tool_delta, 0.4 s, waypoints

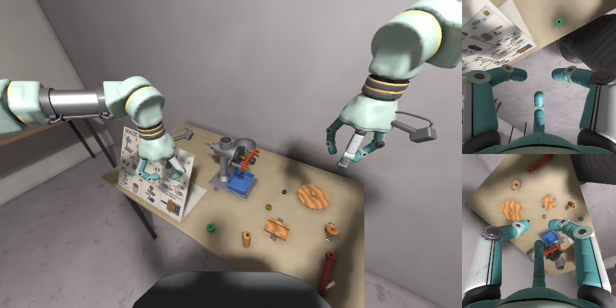R 271 270 310, -1 100 0, -100 -1 8, 38, tips 0 -27 146, 24 13 147, -24 14 146. L -195 388 360, 0 100 0, 88 0 -47, 43, tips 0 31 134, 25 -15 133, -25 -15 133. Base. Camera 1468, 0 65 76, 100 0 0

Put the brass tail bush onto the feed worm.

R500499500500500500499t500500500i500500500m500500500 L500501499500500500498t500499500i499501500m501501500 B499510478
